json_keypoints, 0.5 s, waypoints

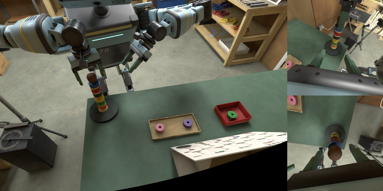R 422 -136 250, 0 0 -100, 18 -98 0, 88. L 394 36 241, 14 -78 -61, -99 -17 -1, 62. Camera 992 -92 709, -63 21 -75, 36 93 -3
{"right": {"points": [422.0, -136.1, 369.9, 412.2, -83.2, 249.9, 432.0, -189.3, 250.0]}, "left": {"points": [377.7, 129.2, 314.8, 353.7, 29.1, 240.8, 434.8, 42.9, 241.4]}}

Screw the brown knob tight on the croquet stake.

{"right": {"points": [422.0, -136.5, 369.7, 369.5, -124.8, 249.7, 475.0, -148.0, 249.8]}, "left": {"points": [377.6, 129.1, 314.7, 353.7, 29.0, 240.5, 434.7, 43.0, 241.1]}}
